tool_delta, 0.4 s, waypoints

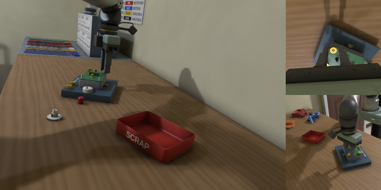R -110 182 785, 0 100 0, 47 0 -88, 27. Camera 256, 5 32 95, 99 -14 0

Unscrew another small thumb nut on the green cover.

R500500503500500568500
